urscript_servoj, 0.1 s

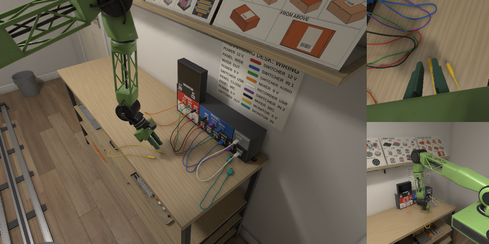R joints -5 73 114 59 -40 9, 799 -69 860, 30 -53 -79, -87 -49 -1, 20. Torso joints 971. Base. Camera 400 -742 1676, 48 59 -65, 78 -62 1
servoj([-0.0869, 1.2658, 1.9820, 1.0233, -0.7028, 0.1611])
rq_move(205)
set_torso([0.971])
set_base([0.000, 0.000, 0.0000])

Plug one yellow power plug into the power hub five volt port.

servoj([-0.0844, 1.2910, 1.9539, 1.0558, -0.6909, 0.1549])
set_base([0.000, 0.000, -0.0002])
